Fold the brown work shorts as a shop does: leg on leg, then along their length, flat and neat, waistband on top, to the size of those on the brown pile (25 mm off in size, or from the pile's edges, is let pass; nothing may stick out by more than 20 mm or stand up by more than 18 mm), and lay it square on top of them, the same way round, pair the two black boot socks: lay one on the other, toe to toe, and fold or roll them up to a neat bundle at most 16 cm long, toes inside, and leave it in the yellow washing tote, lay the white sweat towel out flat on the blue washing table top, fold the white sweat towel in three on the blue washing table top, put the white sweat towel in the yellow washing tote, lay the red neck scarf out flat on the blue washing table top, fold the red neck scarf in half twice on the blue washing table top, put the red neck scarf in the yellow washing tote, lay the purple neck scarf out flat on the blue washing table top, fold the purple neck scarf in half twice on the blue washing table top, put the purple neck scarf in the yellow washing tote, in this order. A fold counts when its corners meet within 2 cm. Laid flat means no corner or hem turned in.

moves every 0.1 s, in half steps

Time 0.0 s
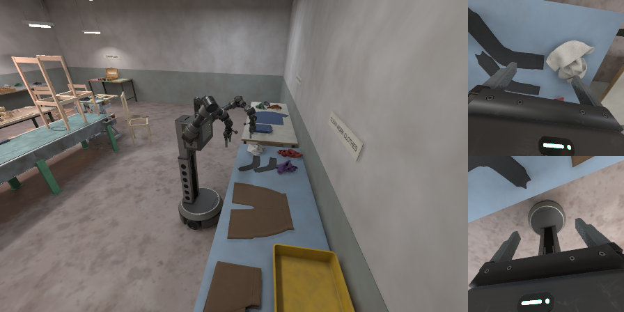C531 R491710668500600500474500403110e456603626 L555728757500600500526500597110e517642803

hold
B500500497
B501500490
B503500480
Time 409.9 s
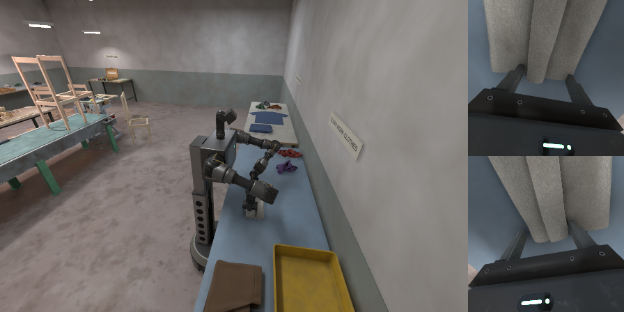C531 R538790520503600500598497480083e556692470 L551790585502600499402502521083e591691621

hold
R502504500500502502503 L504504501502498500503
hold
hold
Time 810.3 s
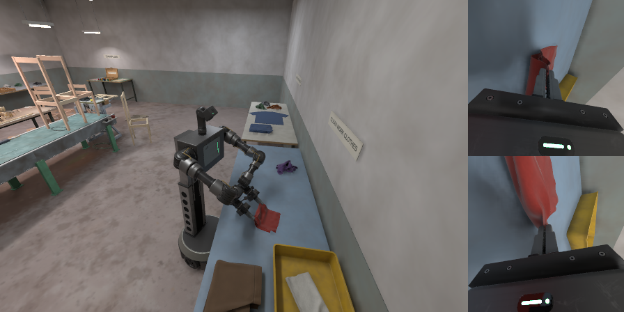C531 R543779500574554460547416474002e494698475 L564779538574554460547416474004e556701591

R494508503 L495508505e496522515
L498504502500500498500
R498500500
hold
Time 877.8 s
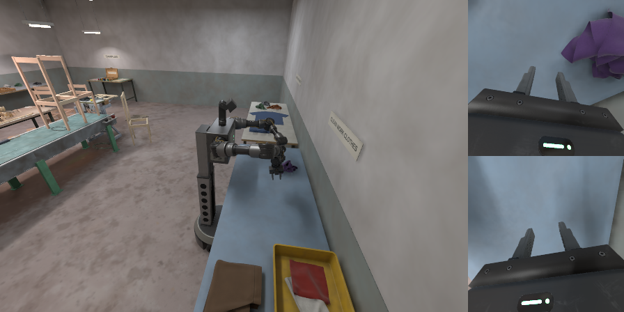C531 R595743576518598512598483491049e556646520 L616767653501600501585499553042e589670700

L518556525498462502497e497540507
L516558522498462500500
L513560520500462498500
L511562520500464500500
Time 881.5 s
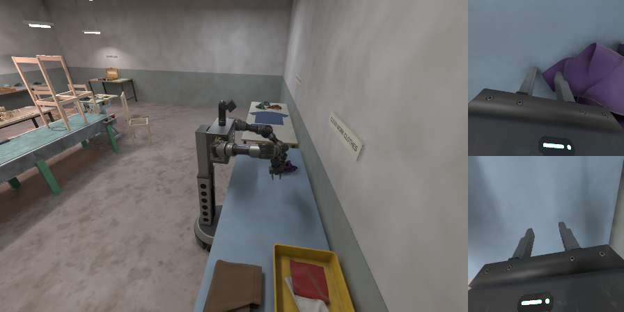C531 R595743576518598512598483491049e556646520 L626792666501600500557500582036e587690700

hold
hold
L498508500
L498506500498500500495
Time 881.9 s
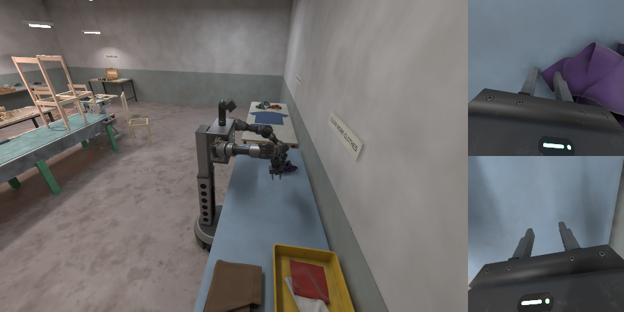C531 R595743576518598512598483491049e556646520 L626792666500600501557499582032e587690700

hold
L498508498
hold
L498506498500502502495
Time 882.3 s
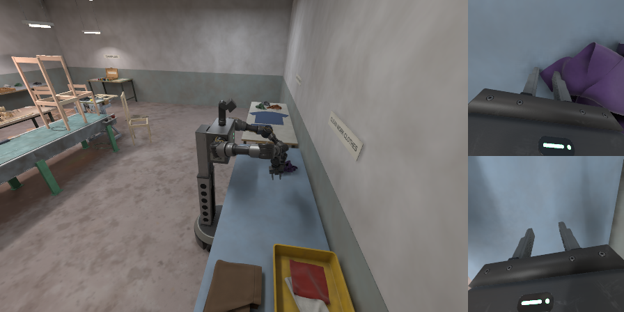C531 R595743576518598512598483491049e556646520 L626792666501600500557499582028e587690700

hold
hold
L498508498498500500500
L498508498498500500496
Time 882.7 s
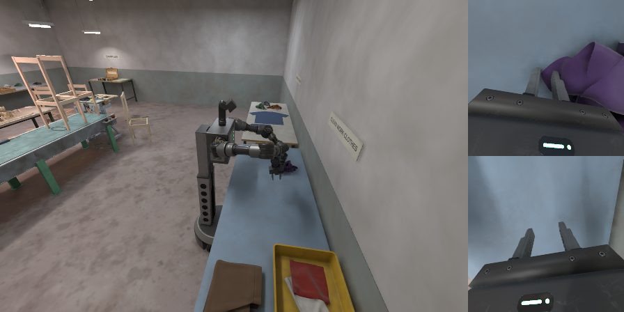C531 R595743576518598512598483491049e556646520 L626792666501600501557499582023e587690700

L498506498
L498506498498500502497
hold
L496508499498500500497
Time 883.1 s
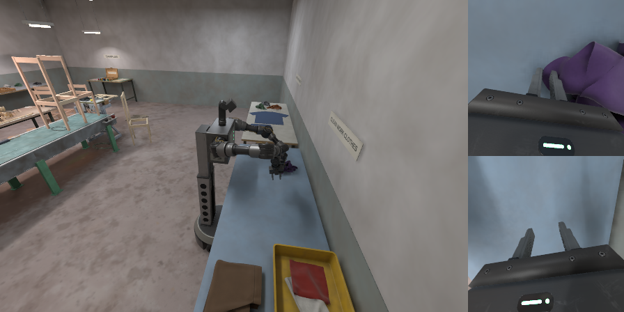C531 R595743576518598512598483491049e556646520 L626792666500600500557500582016e587690700

hold
hold
L498506500500500502500
L498508500500500502496
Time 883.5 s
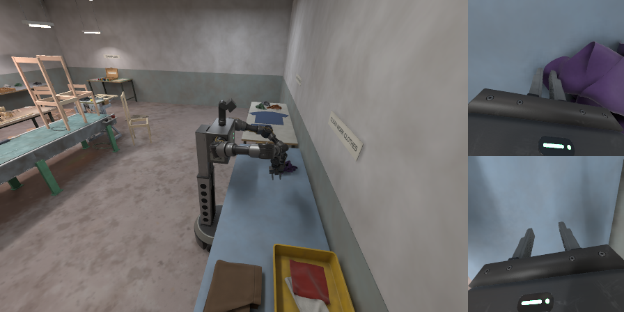C531 R595743576518598512598483491049e556646520 L626792666501600500557500582014e587690700

hold
hold
hold
L498506498498500500497
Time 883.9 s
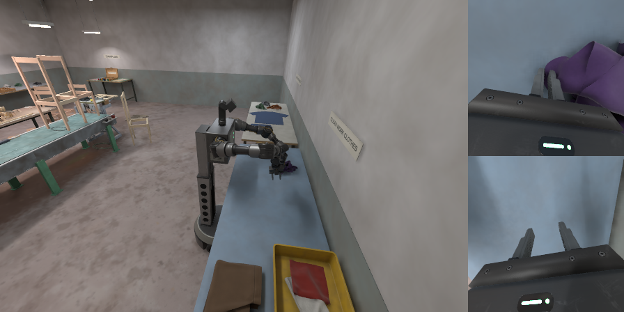C531 R595743576518598512598483491049e556646520 L626792666501600500557499582005e587690700

hold
L498508500
hold
L498506500500500502495
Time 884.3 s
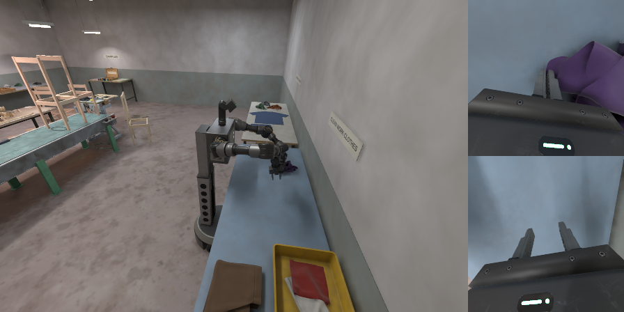C531 R595743576518598512598483491049e556646520 L626792666501600500557500582002e587690700

hold
L498508500
hold
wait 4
R500500500 L496502499
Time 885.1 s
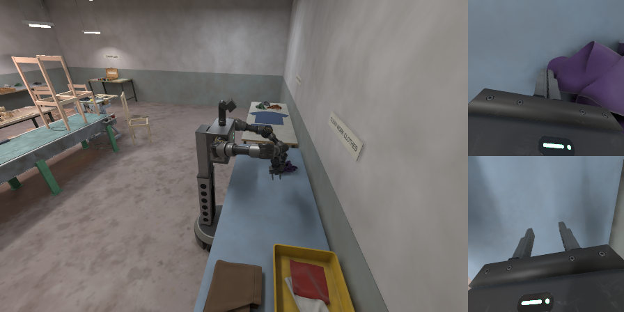C531 R595743576518598512598483491049e556646520 L626792666500600500557500582002e587690700

R498500498502500500497 L495496497
R495500497506502499500 L493486493500502500500
R493500493508502497500 L492472487
R488500490512502496496 L489458482500506498500
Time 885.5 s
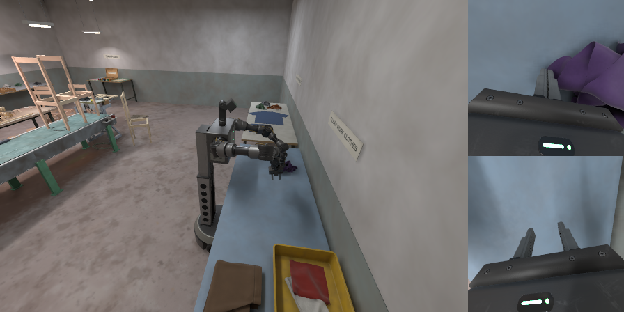C531 R594743575520597516598482490045e554647517 L624788664500600500558500582002e587688701

R486500488514504496500 L486448478499512494500
R482502487517506495500 L481442471501518492500
R481502485519506493500 L479436467500520488500
R479502483519504493500 L476434463500524488500
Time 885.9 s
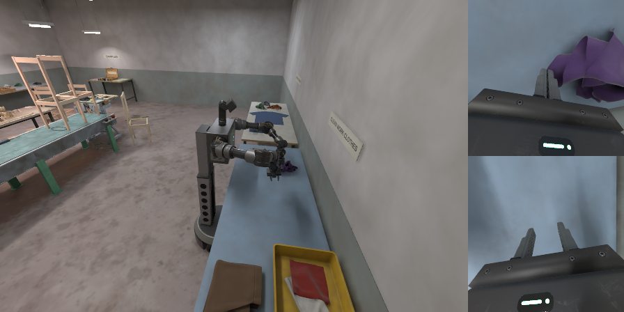C531 R590743572524593527597479484045e548651506 L621776658508600499568495573002e588680705

R479502483519506493500 L476432461500524488500e505446503
R479502483521506495500 L478430465502524488500e505446495
R481504483521506495500 L483428468502526486500
R481504483521506493500 L486426476500526486500
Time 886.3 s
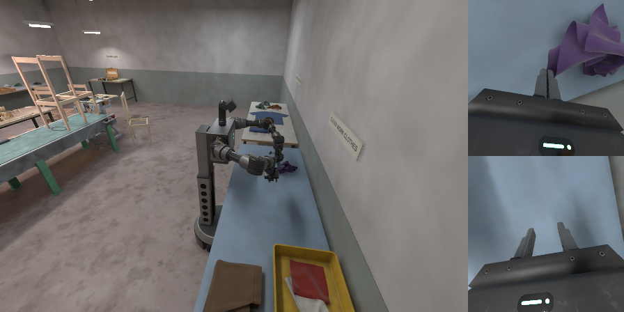C531 R586744569530587539595478477045e538657494 L616761651518598498579487560002e589670705

R481500485521506493500 L493422483500526486500
R482500487519504495500 L496420488497524484500
R482502489517504495500 L499418492497524484500
R484502488517504495500 L501418496497522484500e490440524
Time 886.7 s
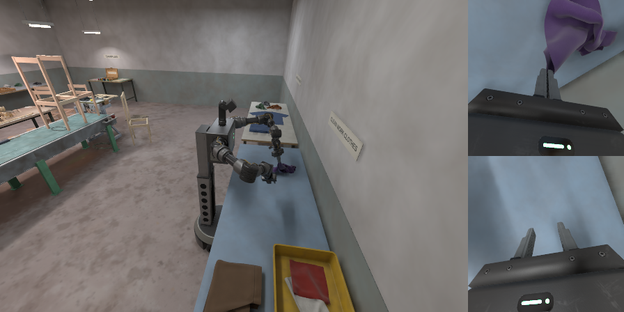C531 R582744566535580549593478470045e527664485 L616744649528596493586479546002e588659710

R484502486515504496500 L503418493497522484500
R486502486515504496500 L501416494497522484500
R486502488515504494500 L501418496498520486500
R484502490515504494500 L501416496496520485500
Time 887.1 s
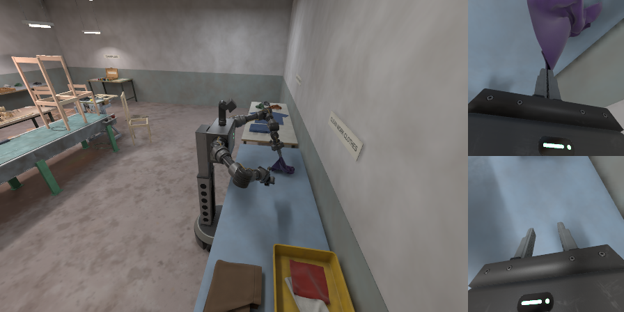C531 R579745563539573556591477465045e517669480 L616727648537592486589469533002e585648715

R486502490515504496500 L501416496496522485500
R486502490515504496500 L501418496497522484500
R488500488515504496500 L501418496497520484500e478454526
R486500488515504496500 L501416494497520484500e476454526
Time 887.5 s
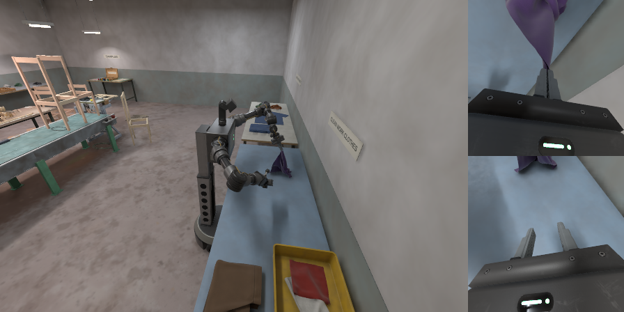C531 R577745561543565562589479460045e509673476 L616710647544587477589460520002e581639721

R488502488515506496500 L501414494497522484500e474458528
R486502490515504496500 L499416494497520484500
R486500490515504496500 L501418494497516482500
R486500490514504496500 L501416494499514480500
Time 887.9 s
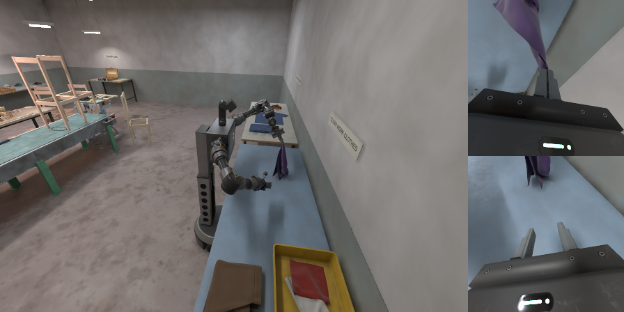C531 R574745559547557568587481455045e501676474 L616692645551580469586449509002e576631726

R488502490514504496500 L501416492499512480500
R488502490513504494500 L499416492499512480500
R486502490514504496497 L498414490499512478500e474462512
R486500490512502496500 L498414490499512478500e473462510
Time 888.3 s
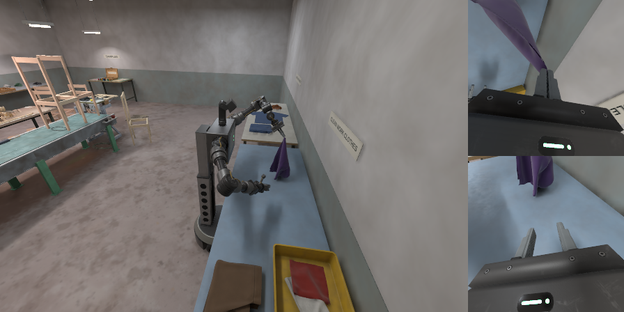C531 R571746556551549571585482451042e495678472 L616674643560572464577437502002e571624729

R486500490512502496500 L498416490499512480500e475466510
R488502490512504496500 L498416490499512480500
R490502489514504496500 L498416490499512478500
R489502492514504496500 L498418490499512478500
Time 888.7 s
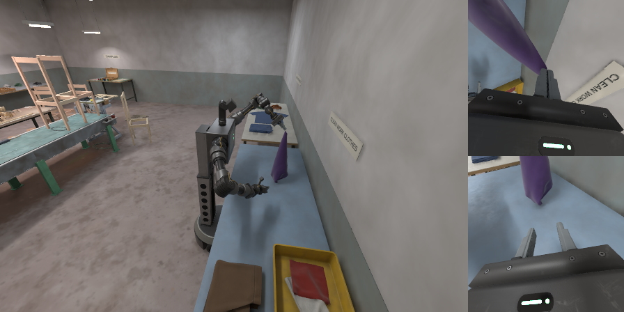C531 R569746554554541574584484448042e491680472 L616657641566562458567426497002e566618731

R489502492512504496500 L498418490499512480500
R491500491512504496500 L498426490499510482500
R491500493510502496500 L496436490499508484500
R493502495508502497500 L498446490500508486500e485484504
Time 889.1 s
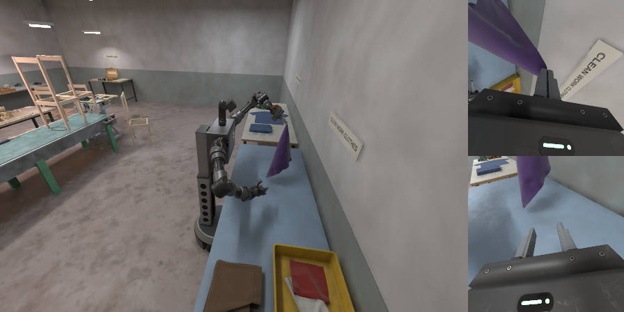C531 R567746553556534575582486445042e488681471 L615642639570553453557418493002e563614732

R495500497506502497500 L499458492498506488500e486486504
R497500496 L499472496499504492500
R498500498502500500500 L500484500
R498500500502500500500 L500492500500502498500
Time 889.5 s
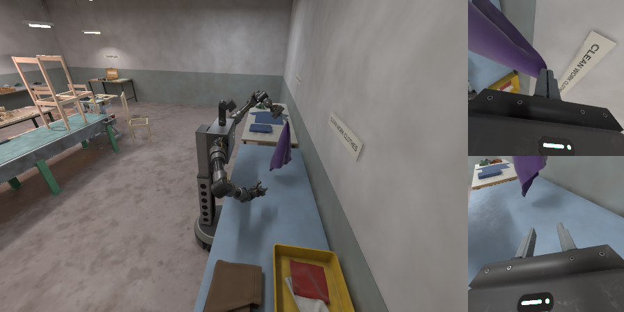C531 R566746552557531576582486444042e487682471 L615637638571550451553416491002e561612732

hold
hold
hold
hold
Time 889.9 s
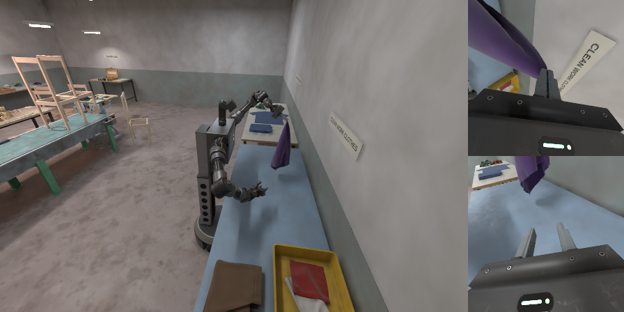C531 R566746552557531576582487444042e487682471 L615637638571549450553415491002e561612733

hold
hold
hold
hold
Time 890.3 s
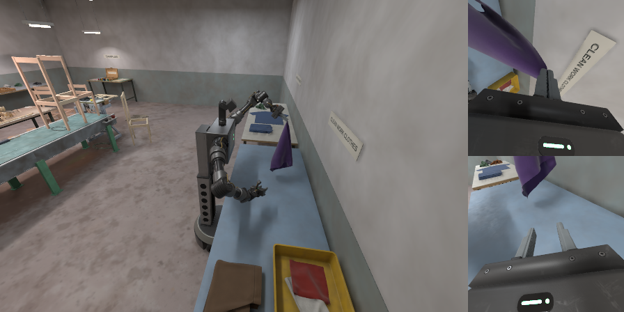C531 R566746552557531576582487444042e487682471 L615637638571549450553415491002e561612733

hold
hold
hold
hold
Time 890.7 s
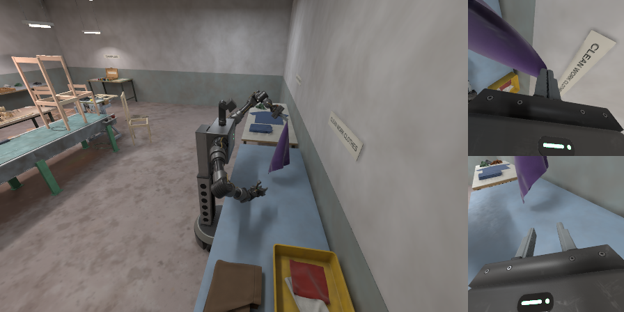C531 R566746552557531576582487444042e487682471 L615637638571549450553415491002e561612733

hold
hold
hold
hold
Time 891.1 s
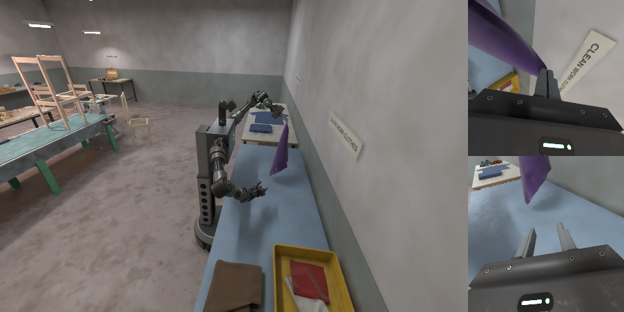C531 R566746552557531576582487444042e487682471 L615637638571549450553415491002e561612733

hold
hold
hold
hold
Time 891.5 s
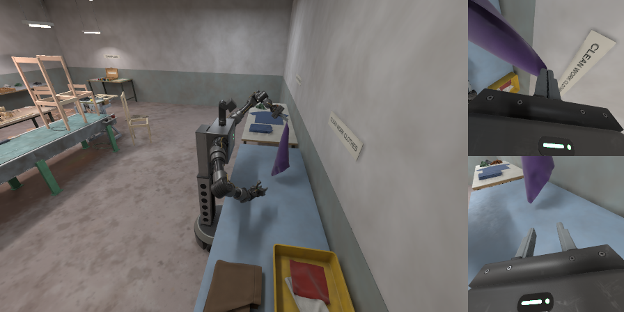C531 R566746552557531576582487444042e487682471 L615637638571549450553415491002e561612733

hold
hold
hold
hold
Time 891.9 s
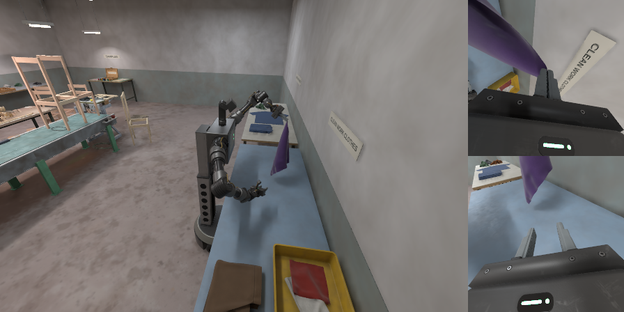C531 R566746552557531576582487444042e487682471 L615637638571549450553415491002e561612733

hold
hold
hold
hold
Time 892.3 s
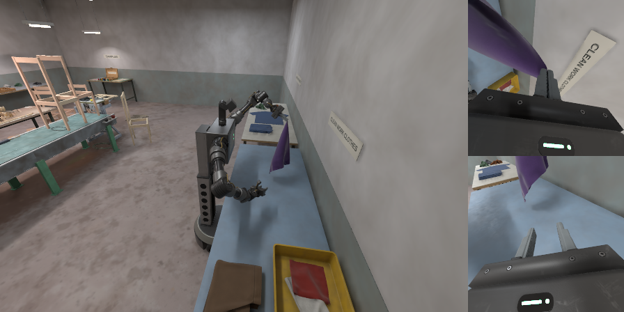C531 R566746552557531576582487444042e487682471 L615637638571549450553415491002e561612733

hold
hold
hold
hold
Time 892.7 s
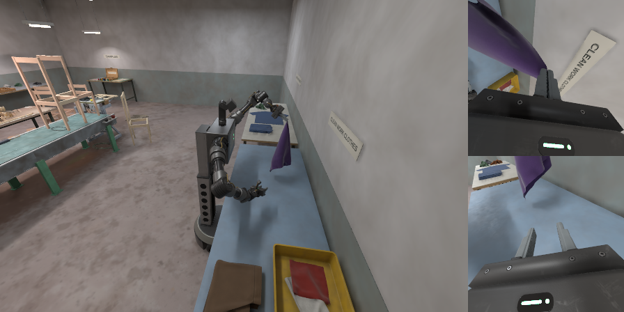C531 R566746552557531576582487444042e487682471 L615637638571549450553415491002e561612733

hold
hold
hold
hold
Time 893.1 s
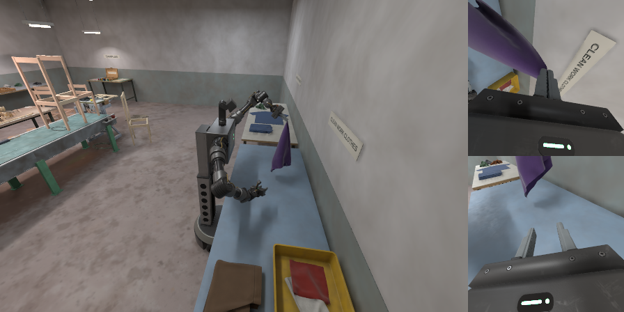C531 R566746552557531576582487444042e487682471 L615637638571549450553415491002e561612733

hold
hold
hold
hold
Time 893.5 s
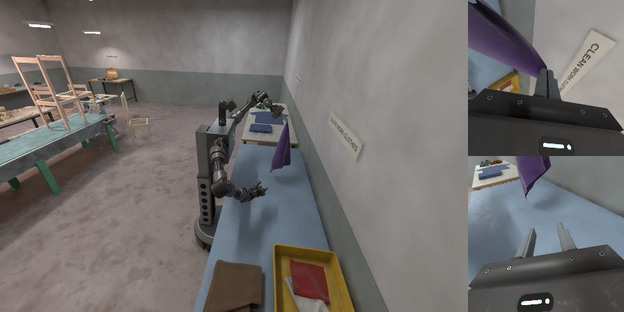C531 R566746552557531576582487444042e487682471 L615637638571549450553415491002e561612733

hold
hold
hold
hold
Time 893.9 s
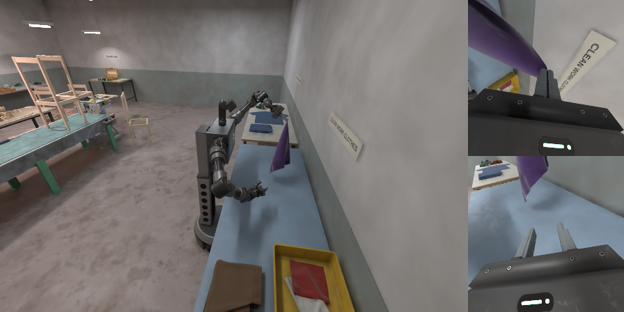C531 R566746552557531576582487444042e487682471 L615637638571549450553415491002e561612733

hold
hold
hold
hold
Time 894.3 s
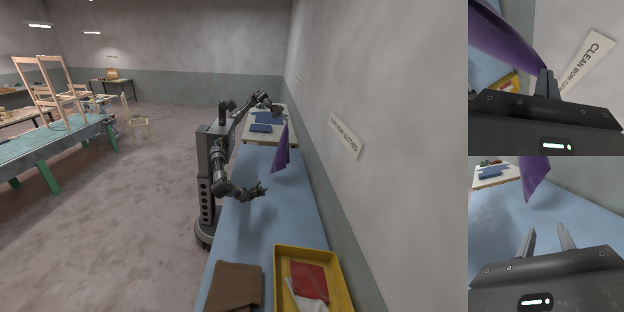C531 R566746552557531576582487444042e487682471 L615637638571549450553415491002e561612733

hold
hold
hold
hold
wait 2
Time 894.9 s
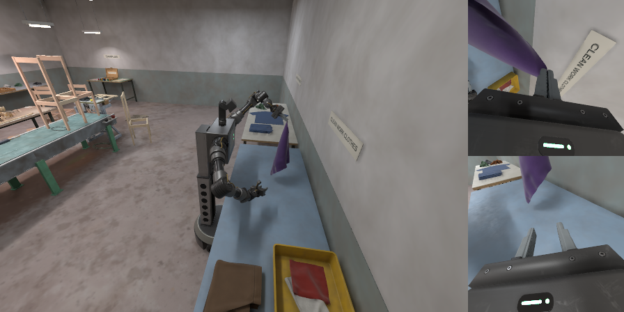C531 R566746552557531576582487444042e487682471 L615637638571549450553415491002e561612733

L500500500500504500500
L498500498500508500500
L498500498500510500500
L500500500502514502500
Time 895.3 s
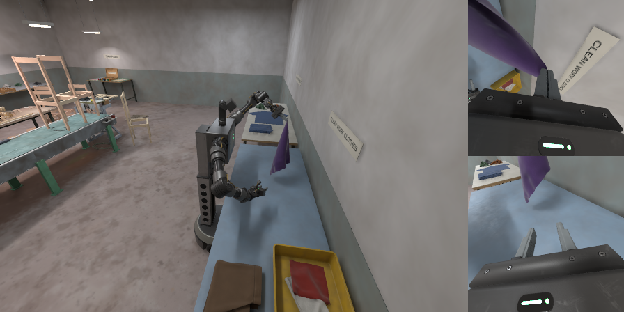C531 R566746552557531576582487444042e487682471 L615637638569549447552415489002e561613734

L500500498502520502500
L497502496500524502500
L497504494500526502500
L497506494502528502500
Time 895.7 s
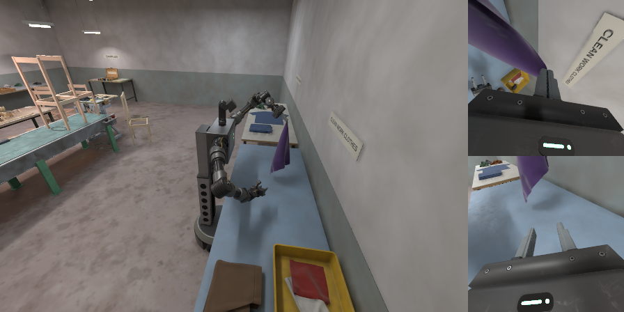C531 R566746552557531576582487444042e487682471 L615638637559551438551416480002e562619738

L497504494502528502500
R500500500 L495506495503528504500
L495506493503530504500
L495508493503530504500
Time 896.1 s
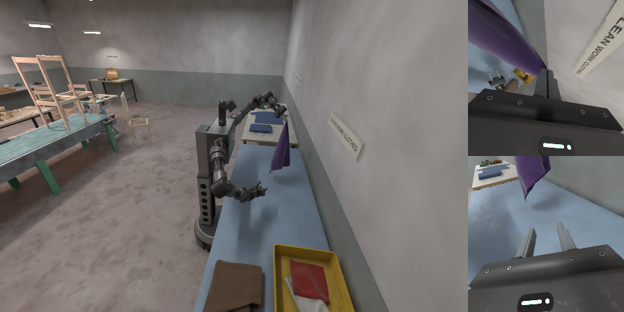C531 R566746552557531576582487444042e487682471 L614639636544554428547418468002e564623740

L497508494502530502500
L497510494502528502500
L495508495501528504500
L493510493503528504500
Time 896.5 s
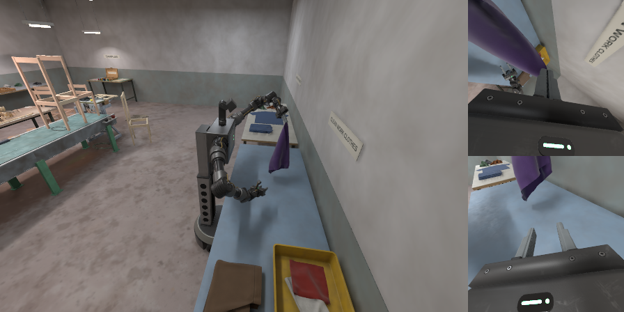C531 R566746552557531576582487444042e487682471 L613641635527556421541420457002e566627740

L495510493502528502500e508502489
L494512491502530502500e510500484
L494512491503530504500
L494514487503528504500
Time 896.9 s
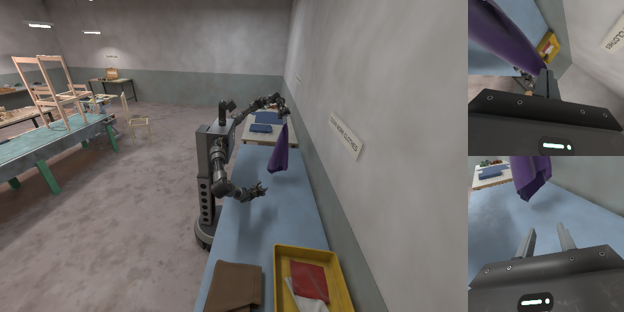C531 R566746552557531576582487444042e487682471 L612643633509557419532421448002e568627737

L494518487503528504500
L494520485503528504500
L494522487503528504500
L492524489502526502500
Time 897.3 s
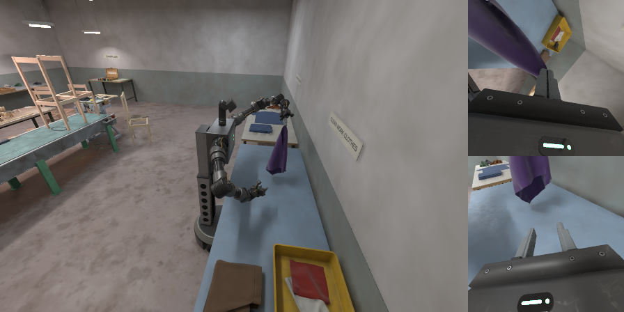C531 R566746552557531576582487444042e487682471 L611647630491559420523423441002e572627731

L493528491502522502500
L495532493
L495534495500504500500
L496532499
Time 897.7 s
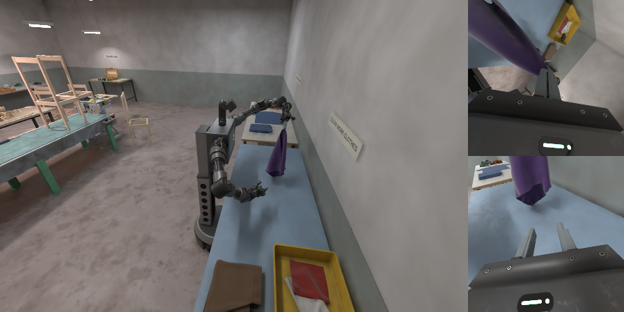C531 R566746552557531576582487444042e487682471 L610653628483560422517423438002e574630728

L498528500
L498522498
L498516498
L498510500
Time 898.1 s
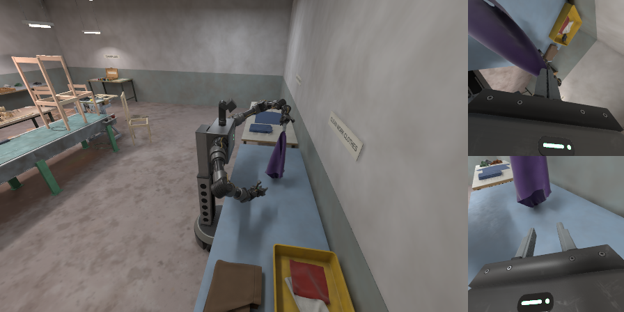C531 R566746552557531576582487444042e487682471 L609658628483560421517423438002e575633729

L498506500
hold
hold
hold
